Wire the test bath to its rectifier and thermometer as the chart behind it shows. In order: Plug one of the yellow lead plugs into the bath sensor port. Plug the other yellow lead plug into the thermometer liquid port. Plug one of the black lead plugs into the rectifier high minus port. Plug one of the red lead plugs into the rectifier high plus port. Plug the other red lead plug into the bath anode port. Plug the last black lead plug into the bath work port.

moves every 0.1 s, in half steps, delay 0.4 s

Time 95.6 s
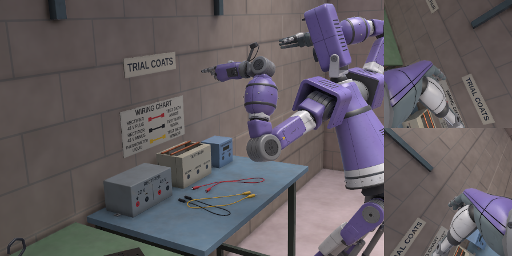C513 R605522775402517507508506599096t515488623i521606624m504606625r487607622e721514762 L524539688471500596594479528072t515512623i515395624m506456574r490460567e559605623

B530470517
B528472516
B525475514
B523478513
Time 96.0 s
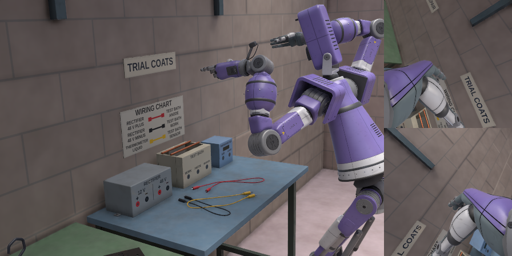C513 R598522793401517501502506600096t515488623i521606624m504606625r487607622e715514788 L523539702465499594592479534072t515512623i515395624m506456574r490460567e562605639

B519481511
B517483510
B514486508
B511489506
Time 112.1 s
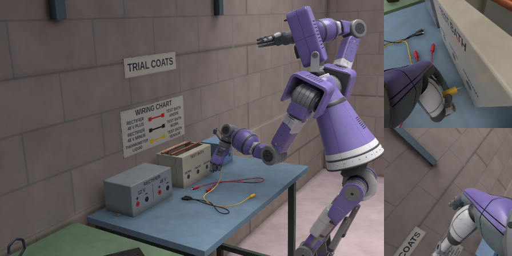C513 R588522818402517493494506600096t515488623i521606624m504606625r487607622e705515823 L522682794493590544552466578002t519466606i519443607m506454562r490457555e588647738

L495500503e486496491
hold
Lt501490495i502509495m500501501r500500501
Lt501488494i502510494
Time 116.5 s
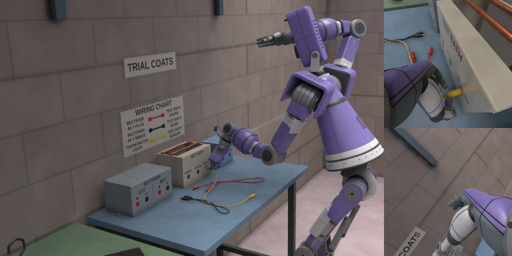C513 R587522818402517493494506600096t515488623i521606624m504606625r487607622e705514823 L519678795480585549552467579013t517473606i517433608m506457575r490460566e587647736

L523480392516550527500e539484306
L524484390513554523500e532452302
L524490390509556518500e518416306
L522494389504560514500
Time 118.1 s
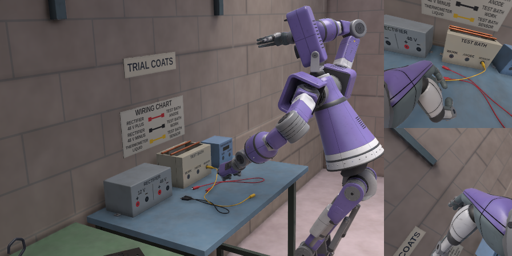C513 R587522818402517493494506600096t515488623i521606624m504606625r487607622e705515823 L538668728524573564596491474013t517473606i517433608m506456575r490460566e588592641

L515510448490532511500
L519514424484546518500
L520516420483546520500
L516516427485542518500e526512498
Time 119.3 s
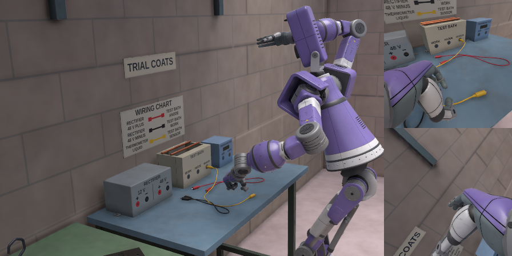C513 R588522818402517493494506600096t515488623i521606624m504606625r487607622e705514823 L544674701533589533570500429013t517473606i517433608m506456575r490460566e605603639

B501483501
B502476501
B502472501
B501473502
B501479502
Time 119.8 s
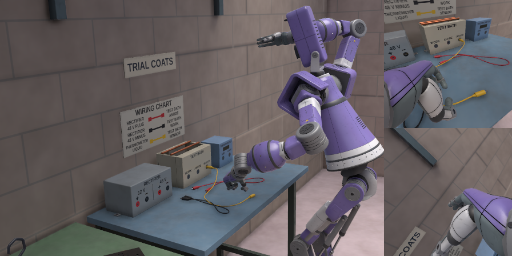C513 R588522818402517493494506600096t515488623i521606624m504606625r487607622e705514824 L545674701533588533570500429013t517473606i517433608m506456575r490460566e606603640

B501488501
hold
hold
hold
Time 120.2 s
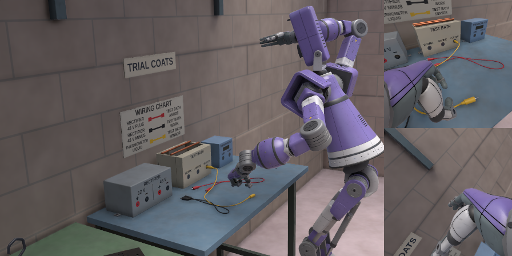C513 R594522829402517492493506600096t515488623i521606624m504606625r487607622e711514833 L551674711533589533571500429013t517473606i517433608m506456575r490460566e612603649

hold
hold
hold
hold
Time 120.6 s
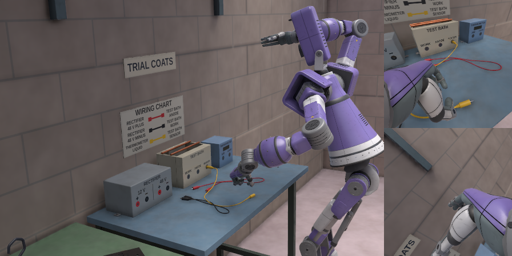C513 R595522831402517492493506600096t515488623i521606624m504606625r487607622e712515836 L552674713533589533571500429013t517473606i517433608m506456575r490460566e614603652

hold
hold
hold
L503508503497500501500
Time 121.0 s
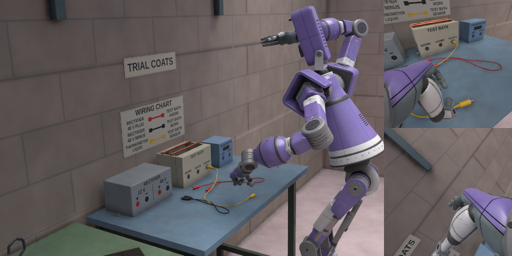C513 R595522831402517492493506600096t515488623i521606624m504606625r487607622e712514836 L552674713533589533571500429013t517473606i517433608m506456575r490460566e614603652

L508516507497500503500
L516530516492500504500
L521540520489500507500
L524546523489500509500
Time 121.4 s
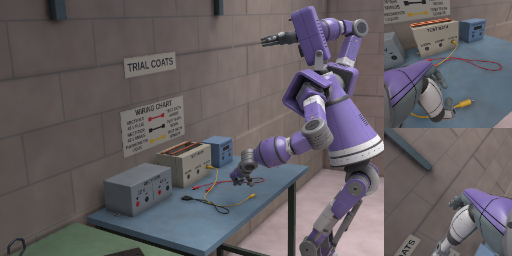C513 R595522831402517492493506600096t515488623i521606624m504606625r487607622e712514836 L552674713533589533571500429013t517473606i517433608m506456575r490460566e614603652

L524548523489500507500
L519544519492500506500e482498503
L515538513e482502504
L510530508e490508505
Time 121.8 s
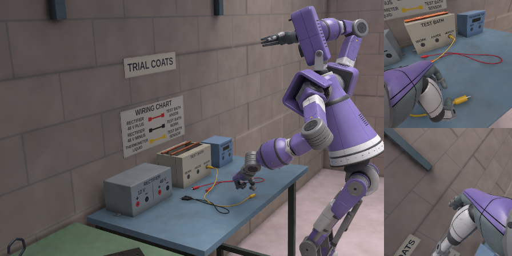C513 R595522831402517492493506600096t515488623i521606624m504606625r487607622e712514836 L556681716529592527571498429013t517473606i517433608m506456575r490460566e613603652

L505524504t500497500i500503500e496512505
L504516501t500495500i500505500e501512504
L500508500
L501506498i500503500
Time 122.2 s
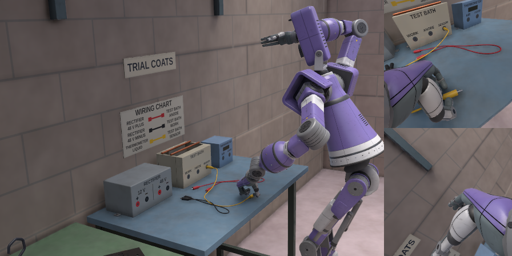C513 R595522831402517492493506600096t515488623i521606624m504606625r487607622e712515836 L560691720526594523571497429013t517473606i517433608m506456575r490460566e610603652

Lt500501499i500502499
Lt501494496i501508496m500500497r500500498
Lt502486493i503515492r500500497
Lt502483492i503516492m500500497r500500497
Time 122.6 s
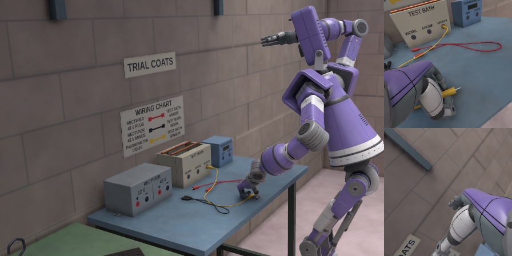C513 R595522831402517492493506600096t515488623i521606624m504606625r487607622e712514836 L560693721526594523571498429006t517468606i518437607m506457575r490460566e609605653

Lt501489496i502510496m500500497r500500497
L500502500t501488495i502512495m500500497r500500497
L502504501t502486493i502514493m500500497r500500497
L500506500t502484491i502515491m500500497r500500497
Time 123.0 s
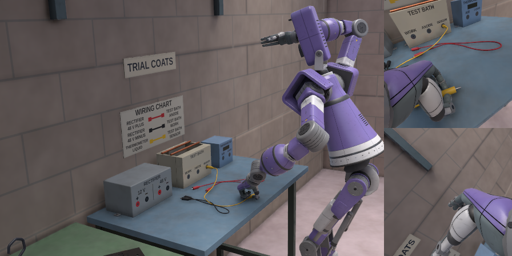C513 R595522831402517492493506600096t515488623i521606624m504606625r487607622e712514836 L560694720526594523571498429001t518465604i519442605m506457572r490460564e610605653

L500508500i503515491m500500497r500499497
Lm500500497
Lm500500497r500499498
hold
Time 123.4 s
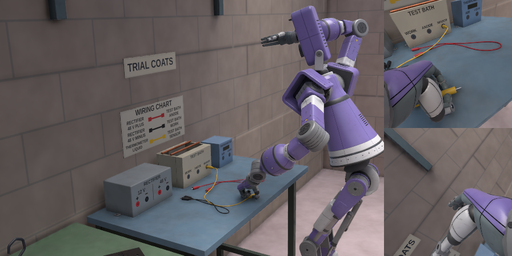C513 R595522831402517492493506600096t515488623i521606624m504606625r487607622e712514836 L560693720526594523571498429000t518465605i519442606m507456568r490460560e610605653

hold
L501502498i503515492m500499499r500499499
L500494500
L501480503
L499466508501496498500t502486493i503514492r500499500
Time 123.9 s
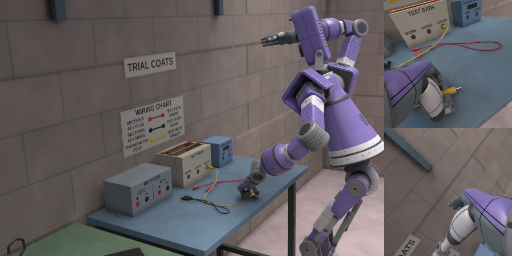C513 R595522831402517492493506600096t515488623i521606624m504606625r487607622e712514836 L560694721526594523571498429000t518465604i519442606m507456564r490458557e610605653

L501456523502488494500t502490495i502510494m500499499r500499499
L501454542506482489500t501495497i501506497
L503456562509474484500t501494497
L503458579513466479500t501491495i502510495
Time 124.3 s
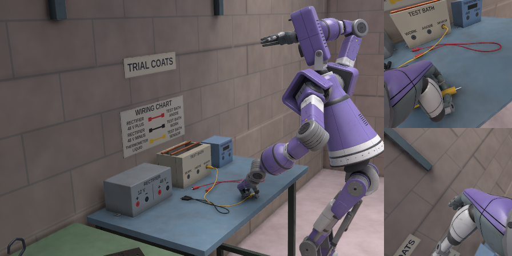C513 R595522831402517492493506600096t515488623i521606624m504606625r487607622e712514836 L560692721526594523571497429001t518465605i519442607m507455563r490458556e610604653

L505460588516460478500t501488494i502512493
L503460594516456476500t502487493i503513492r500500501
L503466594516454478500t502485492i503515491
L501470597515454482500t502484491i503515490
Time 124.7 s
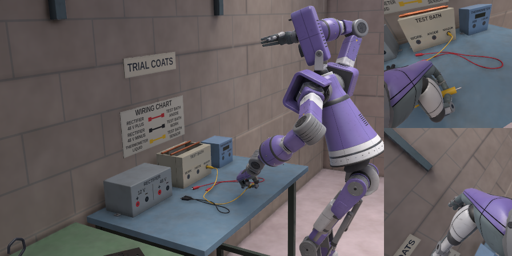C513 R595522831402517492493506600096t515488623i521606624m504606625r487607622e712514836 L560682729529591530579494439002t518465605i518442607m506454562r490457555e605597652

L503478600511454485500t503482490i504518489
L503486604507454485500
L503494606503454486500
L503498606500454487500
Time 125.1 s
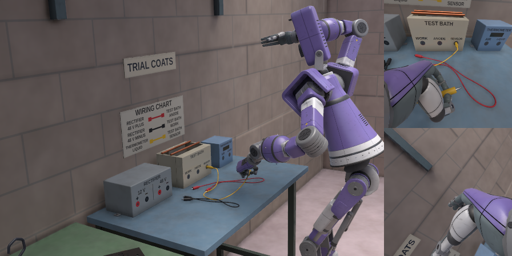C513 R595522831402517492493506600096t515488623i521606624m504606625r487607622e712514836 L561674749531581549592486465001t518465605i519442607m506454562r490457556e611614657

L505500607500452487500
L503500604502454488500
L505502607502456488500t502483491i503516490e500540641
L505506605499458485500t503481490i504517489e465518617
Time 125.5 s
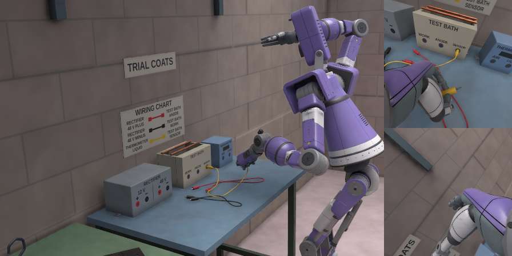C513 R595522831402517492493506600096t515488623i521606624m504606625r487607622e712514836 L561670772521575562597476496001t518465605i519443607m506454562r490457556e618641679

L503512604495460484500t502483491i503516490e444504612
L503516606492462480500t502482489i503518488e437490614
L503522604490464478500e440480617
L502524602489466477500e452470619
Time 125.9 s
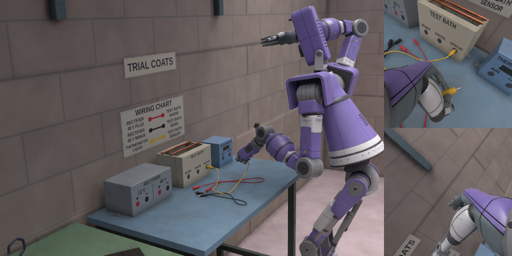C513 R595522831402517492493506600096t515488623i521606624m504606625r487607622e712514836 L561670796506573568590467528001t518465605i519443607m506454562r490457556e621656711

L501528599489470475500e451460615
L498526594491474476500e449448603
L492524575492478479500e455448584
L487520557495482484500e466452565
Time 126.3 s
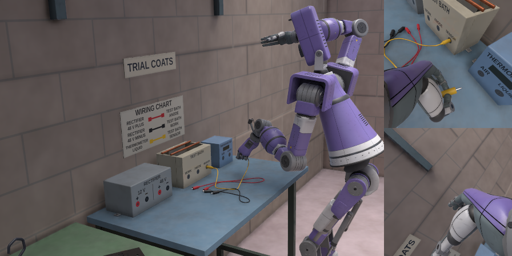C513 R595522831402517492493506600096t515488623i521606624m504606625r487607622e712514836 L561674818497576564573458554001t517465605i519443607m506454562r490457556e608654736

L484516537497490489500e473464544
L480510521498496493500e477474526
L484508511t503483490i503517489e480482515
L489504507499498497500t503487493i502513492r500500499e485488508
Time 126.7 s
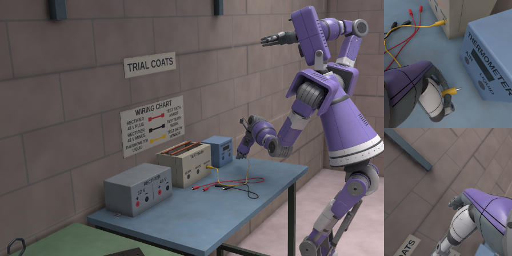C513 R595522831402517492493506600096t515488623i521606624m504606625r487607622e712514836 L561679838497581558552452570001t517465606i519443607m506454562r490457556e598644758

Lt502492496i501509495e491494503
L498500499500500500500t502492497
hold
Lt501491496
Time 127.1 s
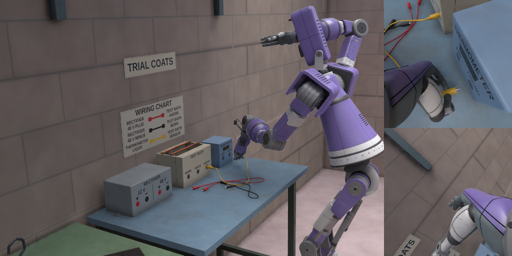C513 R595522831402517492493506600096t515488623i521606624m504606625r487607622e712514836 L557682844499583556546450574001t517465606i519443607m506454562r490457556e593638765

hold
hold
L496500505
L491500508e489488507
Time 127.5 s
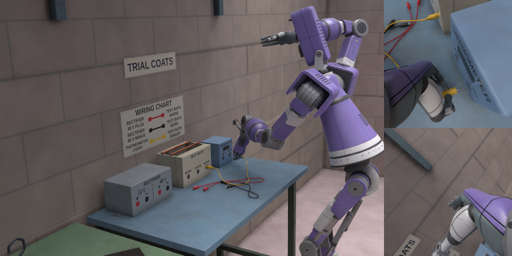C513 R595522831402517492493506600096t515488623i521606624m504606625r487607622e712515836 L556682844499583556545450574002t518466606i519443607m506454562r490457555e591637765

L486500510e483484507
L484500510e483484507
L487500508e485486506
L490500505e488488504
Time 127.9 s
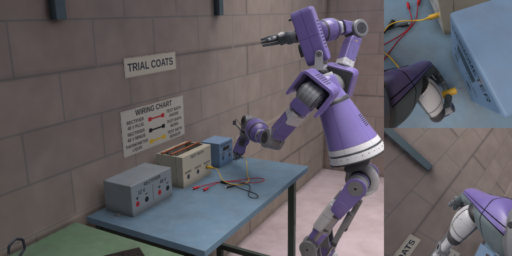C513 R595522831402517492493506600096t515488623i521606624m504606625r487607622e712515836 L556682844499583556545450574002t518466606i519443607m506454562r490457555e591637766

L492500504e489490503
Lt502489495i502510495m500500501r500500501e489490503
L492500504t503487493i503512493
Lt502491496i502508496
